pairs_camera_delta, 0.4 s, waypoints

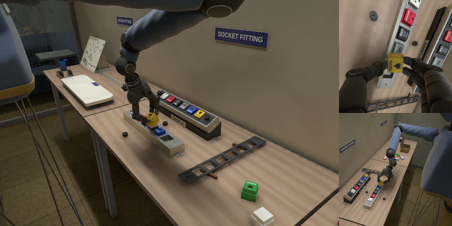R -89 9 1100, 28 70 65, 57 -67 48, 35, tips 0 -30 176, 15 28 178, -15 28 178. Base. Camera 1396, -4 -90 -43

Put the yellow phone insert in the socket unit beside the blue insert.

position x=+71 y=+32 z=-36 rotation rx=-3.3 ry=+6.9 rz=+17.5 grip=-15 thumb thumb_x=+0 thumb_y=+14 thumb_z=-4 index index_x=+0 index_y=-12 index_z=-3 middle middle_x=+0 middle_y=-11 middle_z=-3 | base forward=+0 left=+0 turn_left=+0.0
